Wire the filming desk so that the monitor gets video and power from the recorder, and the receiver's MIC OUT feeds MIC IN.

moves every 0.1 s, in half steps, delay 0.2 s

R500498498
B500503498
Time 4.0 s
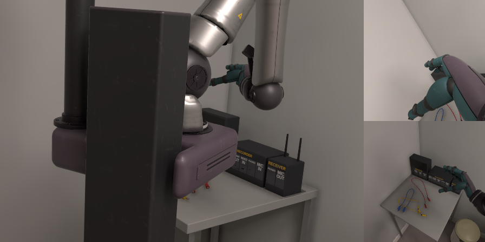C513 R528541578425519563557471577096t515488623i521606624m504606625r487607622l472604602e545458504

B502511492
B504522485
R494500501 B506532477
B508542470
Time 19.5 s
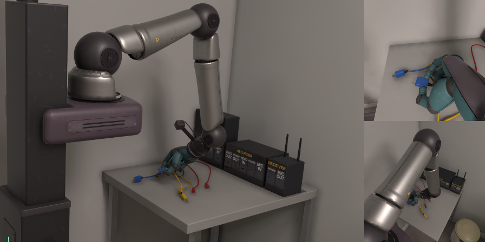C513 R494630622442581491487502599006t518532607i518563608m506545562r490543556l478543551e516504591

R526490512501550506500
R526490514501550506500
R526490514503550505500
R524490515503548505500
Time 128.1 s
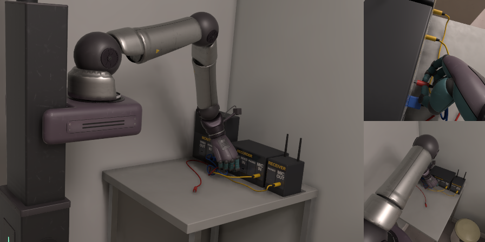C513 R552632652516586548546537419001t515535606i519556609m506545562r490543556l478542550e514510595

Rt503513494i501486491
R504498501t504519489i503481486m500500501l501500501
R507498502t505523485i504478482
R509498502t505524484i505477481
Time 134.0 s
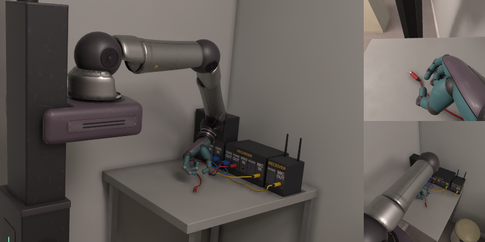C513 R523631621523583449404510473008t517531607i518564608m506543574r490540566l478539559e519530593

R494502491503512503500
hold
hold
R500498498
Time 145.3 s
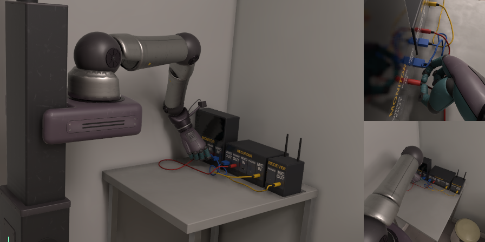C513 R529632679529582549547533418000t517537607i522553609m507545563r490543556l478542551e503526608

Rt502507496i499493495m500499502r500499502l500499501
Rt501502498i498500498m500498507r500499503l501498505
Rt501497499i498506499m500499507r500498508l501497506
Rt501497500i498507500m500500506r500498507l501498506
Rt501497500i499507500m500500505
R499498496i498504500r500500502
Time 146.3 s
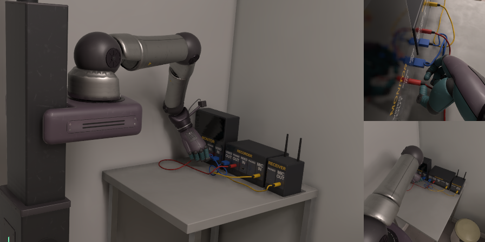C513 R529632679529582549548533418004t518533606i518562608m507543574r490540566l479539559e503526608

R468468469495486489500
R462464462492480483500
R456464457491472480500
R454462454492468475500
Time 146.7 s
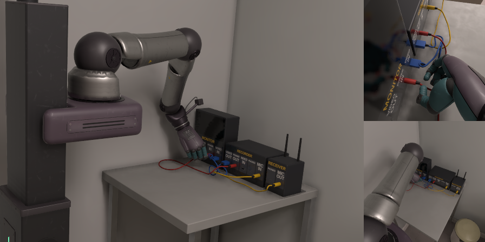C513 R526629677529582550551531420004t518533606i518561608m507543574r490540566l479539559e503521608

R454462454493466473500
R454462454493466473500
R459468459496470476500
R466472463497474478500
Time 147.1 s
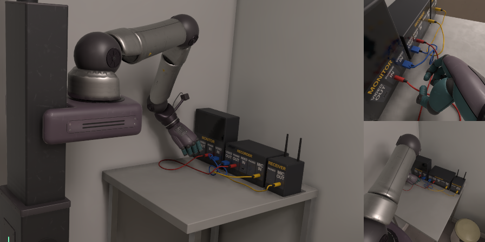C513 R518623669532580551569517430004t518533606i518561608m507543574r490540566l479539559e499509609

R474478471498480484500
R480484478499484488500
hold
hold
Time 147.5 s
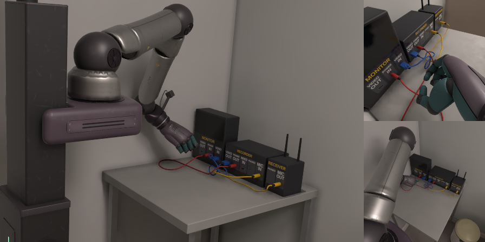C513 R512618663533577554580508441004t518533606i518561608m507543574r490540566l479539559e495504610

hold
hold
hold
hold
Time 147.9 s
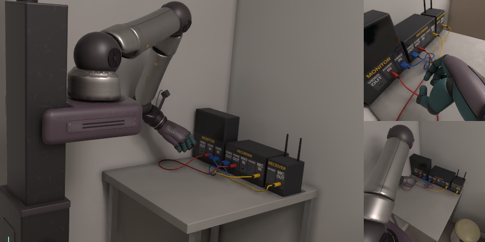C513 R511618663533576555582506443004t518533606i518561608m507543574r490540566l479539559e495504610

hold
hold
hold
hold
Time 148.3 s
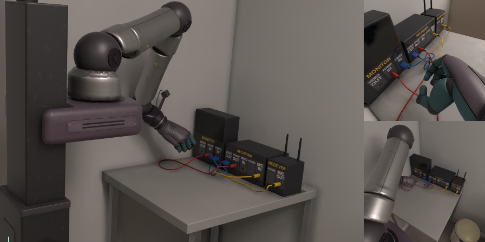C513 R511618663533576555582506443004t518533606i518561608m507543574r490540566l479539559e495504610

hold
hold
hold
hold
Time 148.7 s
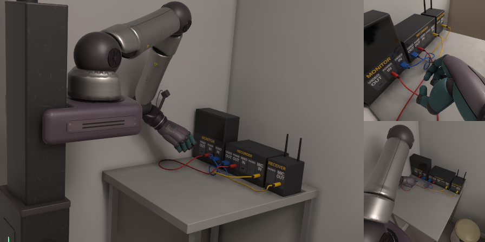C513 R511618663533576555582506443004t518533606i518561608m507543574r490540566l479539559e495504610

done
